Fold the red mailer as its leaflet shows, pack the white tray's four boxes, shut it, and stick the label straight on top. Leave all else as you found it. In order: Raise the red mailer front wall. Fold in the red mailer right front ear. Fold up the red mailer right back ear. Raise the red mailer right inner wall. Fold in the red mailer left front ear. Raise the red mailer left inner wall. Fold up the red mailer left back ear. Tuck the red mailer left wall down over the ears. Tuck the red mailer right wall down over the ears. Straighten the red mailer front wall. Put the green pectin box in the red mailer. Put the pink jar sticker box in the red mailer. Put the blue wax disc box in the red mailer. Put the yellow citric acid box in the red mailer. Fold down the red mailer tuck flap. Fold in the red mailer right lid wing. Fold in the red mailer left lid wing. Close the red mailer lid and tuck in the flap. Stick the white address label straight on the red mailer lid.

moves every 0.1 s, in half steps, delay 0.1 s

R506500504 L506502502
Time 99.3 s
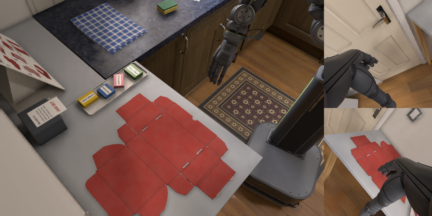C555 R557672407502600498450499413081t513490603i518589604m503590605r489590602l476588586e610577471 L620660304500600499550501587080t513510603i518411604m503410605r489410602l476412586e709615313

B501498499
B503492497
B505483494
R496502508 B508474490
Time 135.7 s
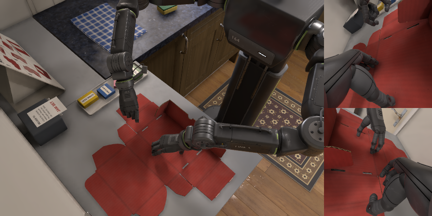C555 R478701381511599498522495403026t513513591i513566591m505537563r492534555l482533550e477639474 L509707350498600500598502480077t514504603i517415605m503415605r490414602l476415587e605654336

R447520453484460510500
R455528455486464510500
R467536465488472508500
R482544480e519530450
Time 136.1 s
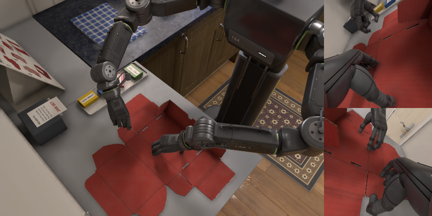C555 R468705372507599491547489413026t513513591i513566591m505537563r492534555l482533550e481650460 L509707350498600500598502479077t514504603i517415605m503414605r490414602l476415587e605654336

R494540492 Lt499499500m502502501
R500526498
R504512496
R506504492
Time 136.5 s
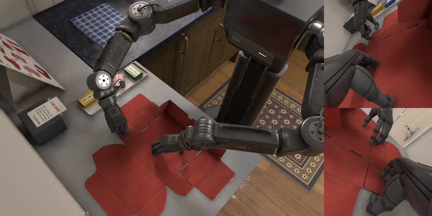C555 R467711370506599489551487415026t513513590i513566591m505537563r492534555l482533550e483652457 L509707350498600500598502480077t514504603i517415605m503414605r490414602l476415587e605654336

R510504490
R510502490 Lm502502502
R508502492
Rt501500500
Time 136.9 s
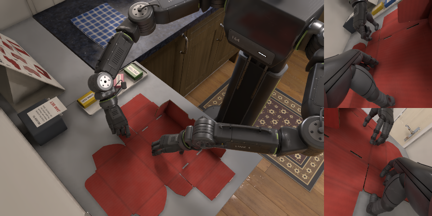C555 R468711369506599490551488415026t513513590i513566591m505537563r492534555l482533550e483652456 L509707350498600500598502480077t514504603i517415605m503414605r490414602l476415587e605654336

R504498496
R504494496
R504488496 Lt498498501
R504482496
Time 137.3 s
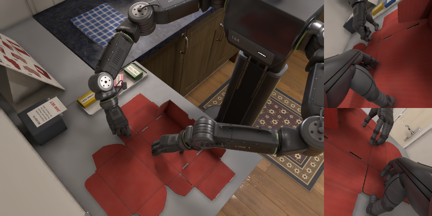C555 R468710369506599489551488415027t513512591i513566591m505537563r492534555l482533550e483652456 L509707350498600500598502480077t514505603i517415605m503415605r490414602l476415587e605654336

R506478494t501502499
R508474492
R514468488t501503499
R520460482t502503499
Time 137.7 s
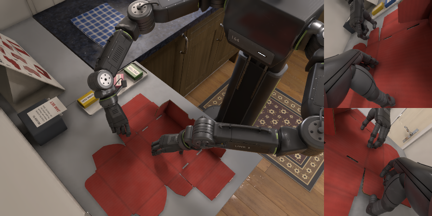C555 R469706368506599489551488415027t513511591i513566591m505537563r492534555l482533550e482650456 L509707350498600500598502480077t513505604i517415605m503415605r490414602l476415587e605654336

R529456475 Lm502500502
R537458465 Lt499498500
R543468457t502504498e507476472
R547488451502504500500 Lm503499502
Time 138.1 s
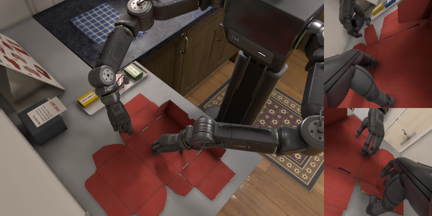C555 R472698364506599489551488415027t513512590i513566591m505537563r492534555l482533550e482645455 L509707350498600500598502480077t513504604i517415605m503415605r490414602l476415587e606654336

R549506447504508500500t503504499
R551520445504510500500 Lm504500501
R549532447504508502500
R543522451502508502500i500499500
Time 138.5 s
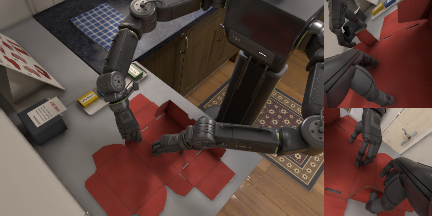C555 R481699355505600492548491413023t516515589i513566591m505537563r492534555l482533550e485644448 L509707350498600500598502480077t515504604i517415605m504414605r490414602l476415587e605654336

R539524461502508502500
R535532467502510502500t499499500
R527536473502508502500t498499501
R520538480t498498501 Lm502501501
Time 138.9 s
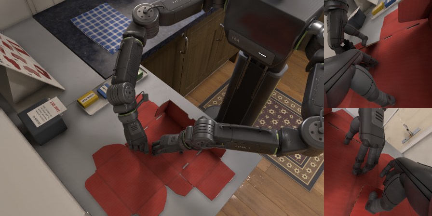C555 R487704349503600493543493410024t515514590i513565591m505537563r492534555l482533550e488646442 L509707350498600500598502480077t514504604i517415605m504414605r490414602l476415587e605654336

R512534486
R508528492 Lm501501501
R504516496 Lt498499500
R502508498
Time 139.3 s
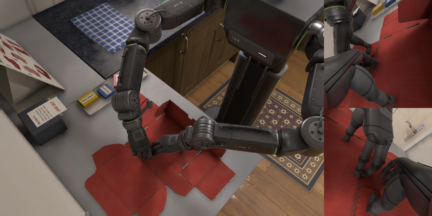C555 R488708347503600494543493410025t513513590i513565591m505537563r492534555l482533550e489648440 L509707350498600500598502480077t514504604i517415605m504414605r490414602l476415587e605654336

R500500502 Lt498499500
R498492504
R492478508e492482508
R484460518498498500500e484474516
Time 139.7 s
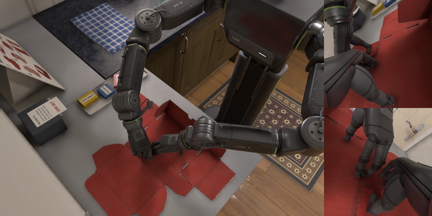C555 R488708348503600494543493410025t513513590i513565591m505537563r492534555l482533550e489648440 L509707350498600500598502480077t514504604i517415605m503414605r490414602l476415587e605654336

R473454527496494498500e481476528
R465456535496492498500
R461466539496490496500
R457478543498490498500 Lm502501502
